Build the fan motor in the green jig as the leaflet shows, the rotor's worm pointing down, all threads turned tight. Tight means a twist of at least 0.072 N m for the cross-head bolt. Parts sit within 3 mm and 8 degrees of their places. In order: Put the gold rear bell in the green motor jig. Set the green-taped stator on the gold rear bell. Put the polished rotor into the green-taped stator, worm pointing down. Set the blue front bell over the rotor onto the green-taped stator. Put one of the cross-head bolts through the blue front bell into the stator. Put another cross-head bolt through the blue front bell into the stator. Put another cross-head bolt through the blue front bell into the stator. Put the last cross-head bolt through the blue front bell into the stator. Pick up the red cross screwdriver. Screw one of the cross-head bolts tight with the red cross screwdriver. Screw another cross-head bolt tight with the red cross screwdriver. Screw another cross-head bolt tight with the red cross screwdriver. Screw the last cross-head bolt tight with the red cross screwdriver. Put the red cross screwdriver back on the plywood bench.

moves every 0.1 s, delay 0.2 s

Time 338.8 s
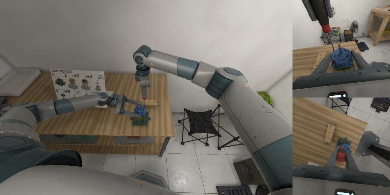C551 R497637359500600500516500401031e571571316 L492670351588547498497500400083e371605303 E516551

R500498499500425500500
R500498499500421500500
R500498499500419500500
R500498498500419500500
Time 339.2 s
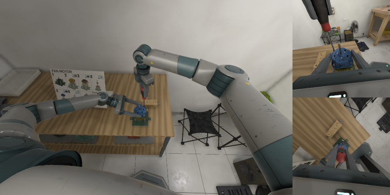C551 R497636359500600500571500429031e571568316 L492670351588547498497500400083e371605303 E516551

R500499498500418501500
R500499498500419501500
R501499498500418501500
R501498498500419500500
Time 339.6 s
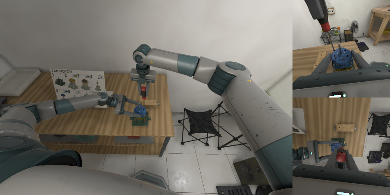C551 R497636359500600500600500506031e571566316 L492670351588547498497500400083e371605303 E516551

R501498498500418500500
R501499498500418500500
R501499498500418500500
R501499498500419500500
